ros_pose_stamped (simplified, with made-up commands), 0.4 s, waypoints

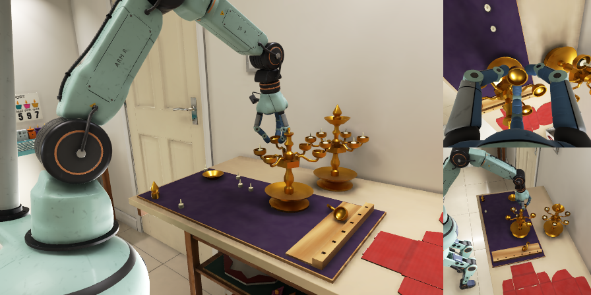R 531 -138 202, 19 0 -98, 62 -78 12, 32, tips 0 -24 146, 21 11 146, -21 12 146. Base. Camera -299 -571 418, 76 60 -25, 60 -79 -6
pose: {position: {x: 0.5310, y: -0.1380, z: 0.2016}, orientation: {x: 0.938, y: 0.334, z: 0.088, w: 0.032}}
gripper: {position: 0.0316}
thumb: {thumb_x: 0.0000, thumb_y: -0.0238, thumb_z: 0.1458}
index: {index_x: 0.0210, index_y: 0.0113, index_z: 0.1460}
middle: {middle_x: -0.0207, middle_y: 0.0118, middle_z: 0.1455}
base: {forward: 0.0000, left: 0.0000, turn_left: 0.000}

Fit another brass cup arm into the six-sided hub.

pose: {position: {x: 0.5344, y: -0.1402, z: 0.1952}, orientation: {x: 0.941, y: 0.334, z: 0.046, w: 0.003}}
gripper: {position: 0.0168}
thumb: {thumb_x: 0.0000, thumb_y: -0.0136, thumb_z: 0.1416}
index: {index_x: 0.0072, index_y: 0.0040, index_z: 0.1398}
middle: {middle_x: -0.0065, middle_y: 0.0032, middle_z: 0.1388}
base: {forward: 0.0001, left: 0.0000, turn_left: 0.000}
